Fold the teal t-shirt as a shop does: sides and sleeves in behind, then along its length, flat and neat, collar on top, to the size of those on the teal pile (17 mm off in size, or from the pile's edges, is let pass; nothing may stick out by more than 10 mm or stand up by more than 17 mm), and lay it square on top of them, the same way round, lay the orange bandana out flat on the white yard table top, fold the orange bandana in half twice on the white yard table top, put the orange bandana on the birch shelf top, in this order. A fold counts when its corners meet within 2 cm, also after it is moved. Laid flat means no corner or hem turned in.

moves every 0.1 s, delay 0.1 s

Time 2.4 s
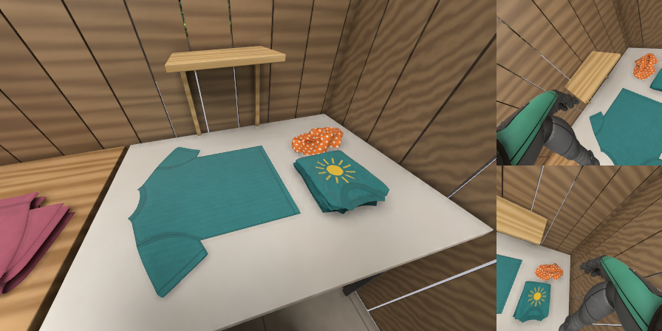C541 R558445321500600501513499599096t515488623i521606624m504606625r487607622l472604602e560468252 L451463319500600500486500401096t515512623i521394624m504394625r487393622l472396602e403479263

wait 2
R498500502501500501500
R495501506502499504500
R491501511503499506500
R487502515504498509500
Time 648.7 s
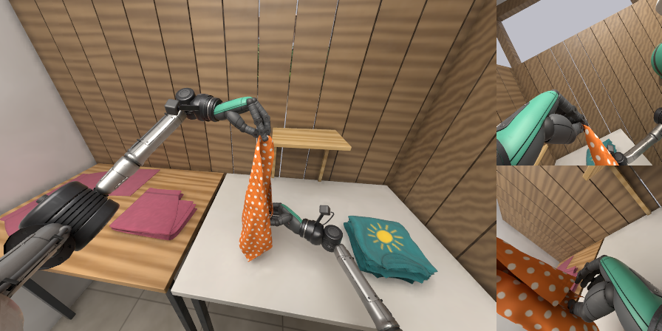C530 R509601349401507490490500600030t515524625i521569625m504569625r488570622l472572609e571600246 L508528342564569466430571511000t513452622i522452625m504454624r487453622l472451609e421550301

Rt500506500i500496500m500496500r500494500l500495500
R499499498t500506500i500496500m500496500r500494500l500495500
R499499498t500505500i500495500m500496500r500494500l501495500
R499499497t500505500i500495500m500496500r500494500l501495500
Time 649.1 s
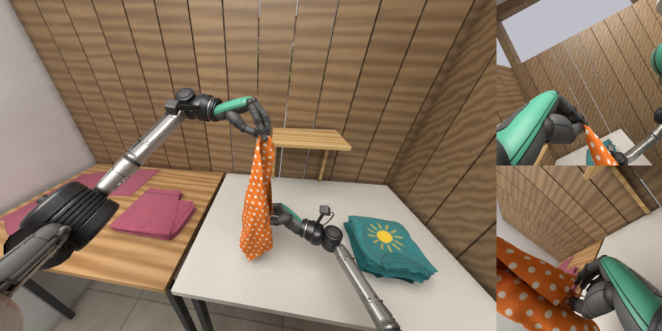C530 R509601348401507490490500600020t515530625i521565625m504565625r488564622l472567609e571600245 L508528342564569466430571511000t513452622i522452625m504454624r487453622l472451609e421550301

R499499497t500505500i500495500m500496500r500494500l500495500
Rt500505500i500495500m500496500r500494500l500495500
R499499499t500505500i500495500m500495500r500494500l500495500
Rt500505500i500495500m500495500r500494500l500495500
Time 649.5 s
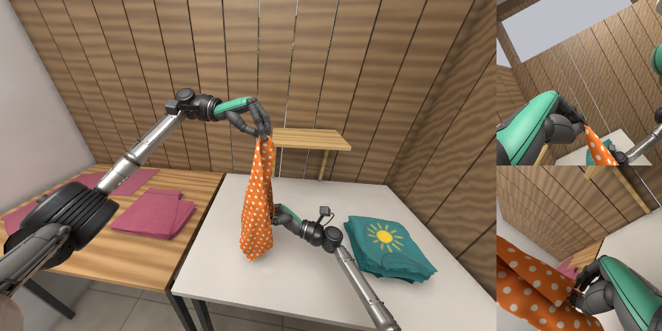C530 R508601347401507490490500600009t515536625i521559625m504560625r487556622l472560609e571600244 L508528342564569466430571511000t513452622i522452625m504454624r487453622l472451609e421550301

Rt500505500i500495500m500495500r500494499l500495500
Rt500505500i500495500m500495500r500494499l500495500
Rt499506500i500494500m500495500l500495500
Rt499506499i500494499m500495500l500495500
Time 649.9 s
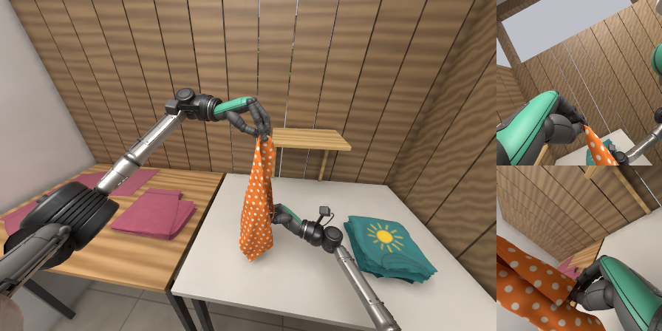C530 R508601347401507490490500600000t515540625i521554626m504554625r487549621l472554609e571600244 L508528342564569466430571511000t513452622i522452625m504454624r487453622l472451609e421550301

Rt500507499i500493498m500495500l500495500
Rt500503499m500494500
Rt501511496i499492497m500497498
Rt503528489i498483493m501492496
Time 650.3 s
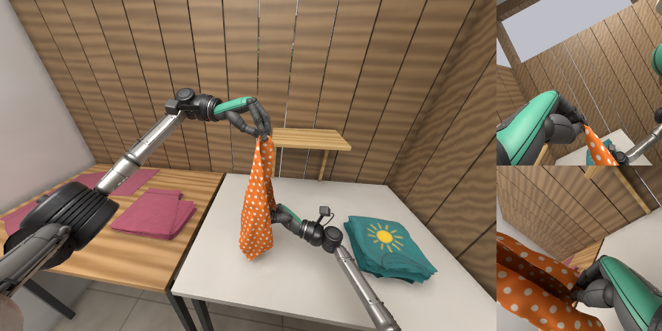C530 R508601347401507490490500600000t515540626i522552626m504550627r487547621l472549609e571600244 L508528342564569466430571511000t513452622i522452625m504454624r487453622l472451609e421550301

Rt505542480i497477489m501489494
Rt506544476i497475487m501487493
Rt505542477m501488493
Ri496473487
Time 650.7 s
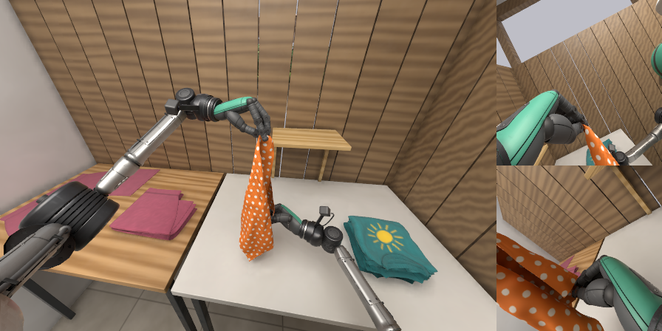C530 R508601347401507490490500600000t516545625i522553626m504549626r487547621l472548609e571600244 L508528342564569466430571511000t513452622i522452625m504454624r487453622l472451609e421550301

hold
hold
hold
hold
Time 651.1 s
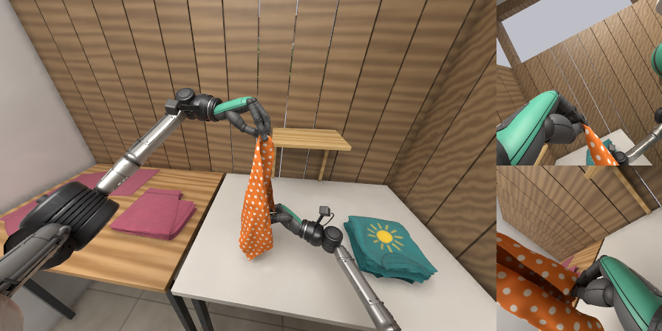C530 R508601347401507490490500600000t518545625i523554627m508550626r487547621l472548609e571600244 L508528342564569466430571511000t513452622i522452625m504454624r487453622l472451609e421550301

hold
hold
hold
hold
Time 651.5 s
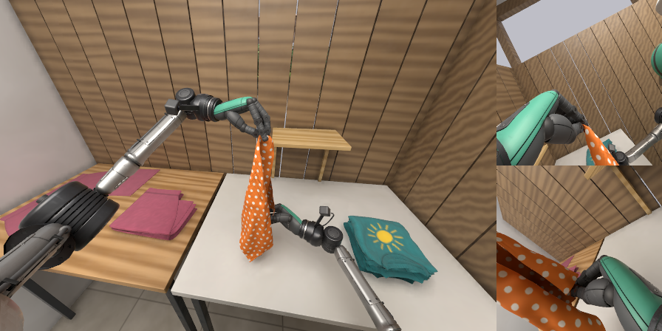C530 R508601347401507490490500600000t518545625i523554627m508550626r487547621l472548609e571600244 L508528342564569466430571511000t513452622i522452625m504454624r487453622l472451609e421550301

hold
hold
hold
hold
Re514496502
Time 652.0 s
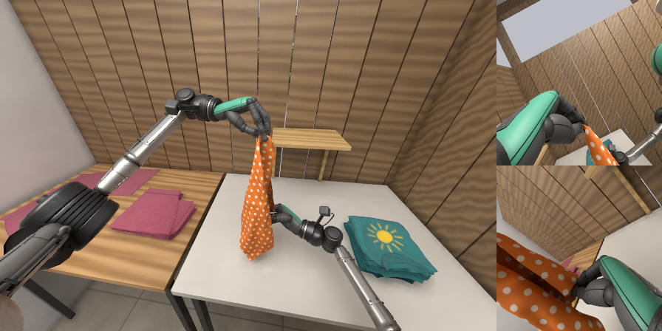C530 R508601347401507490490500600000t518545625i523554627m508550626r487547621l472548609e571600244 L508528342564569466430571511000t513452622i522452625m504454624r487453622l472451609e421550301

Re526490505
Re531486507
Re528485507
R500500499e525485508
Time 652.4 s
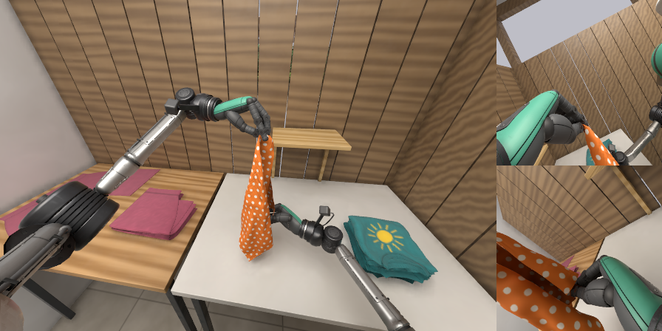C530 R508601347401507490490500600000t518545625i523554627m508550626r487547621l472548609e579597246 L508528342564569466430571511000t513452622i522452625m504454624r487453622l472451609e421550301

R500500499t503539479i496475489m497489494l500501500e521486507
R500500499500501500500t500522489i497486494m497497496r499507501l498507501e513491502
R501501498500502500500t499495498i499505499m498513499r499517501l498515501
R501500498500503500500t500483500i499513500m501520501r499520500l500521500
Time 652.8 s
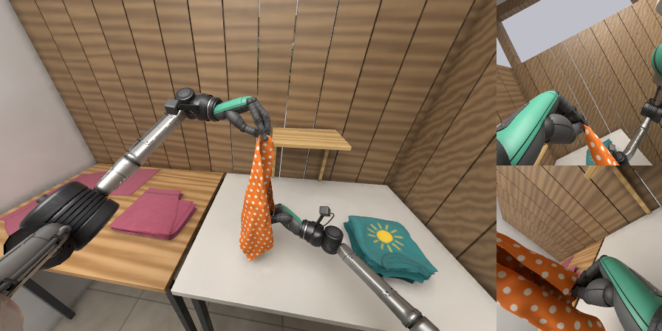C530 R508601347401507491491500600000t516545625i522555627m503548624r487549621l472550610e587592249 L508528342564569466430571511000t513452622i522452625m504454624r487453622l472451609e421550301

R502500498500504500500t499475500i500517499m501518501r501515500l501514500
R502499497500507500500t499479501i500514499m500512501r501509500l501507499
R504500497500511500500t499490500i500505499m500505500r501504500l501505499
R505500497500513500500t500498500
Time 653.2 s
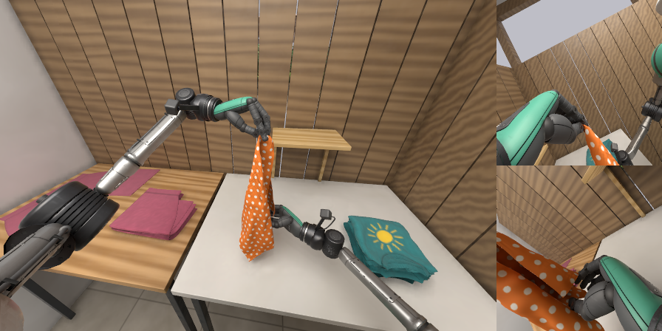C530 R509601347400507497497500600029t515525624i521570626m504568625r487569622l472569610e589592246 L508528342564569466430571511000t513452622i522452625m504454624r487453622l472451609e421550301

R505500497500513500500t500501500
R506499497500513500500
R506499497500513500500
R506500497500513500500
